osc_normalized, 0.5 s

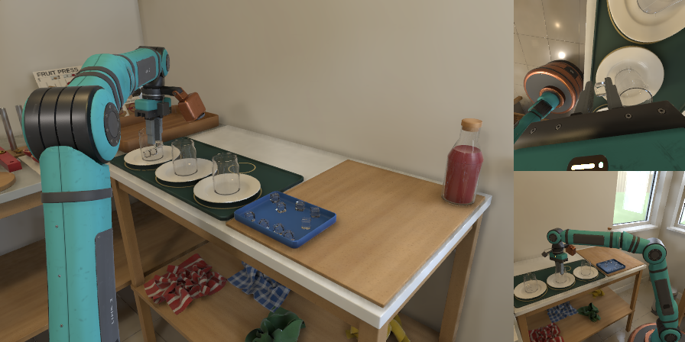R 628 479 136, -13 1 -99, 97 23 -12, 21. Camera -60 -451 500, 72 57 -40, 61 -79 -4

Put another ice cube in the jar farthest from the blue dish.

[0.387, 0.612, 0.103, -0.060, 0.018, -0.335, 0.67]
